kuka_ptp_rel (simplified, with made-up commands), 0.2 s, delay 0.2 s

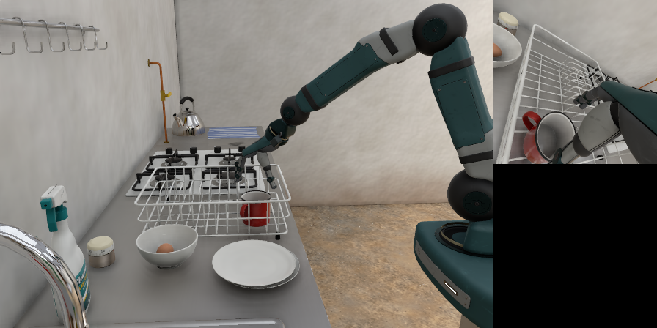R joints 36 14 113 16 0, 503 -300 1061, 0 0 -100, 81 -58 0, 96, tips 15 -12 123, 23 104 125, 6 106 125. Torso joints 648. Camera 556 709 1435, -3 -95 -30, -100 3 -2

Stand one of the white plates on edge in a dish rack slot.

PTP_REL {A1 -1.40, A2 -0.67, A3 -1.58, A4 3.46, A5 -1.41}
GRIP(83.5)
SET_thumb({thumb_x 0.0, thumb_y 11.8, thumb_z 0.7})
SET_index({index_x -0.1, index_y -12.4, index_z 0.2})
SET_middle({middle_x -0.1, middle_y -10.9, middle_z 0.0})
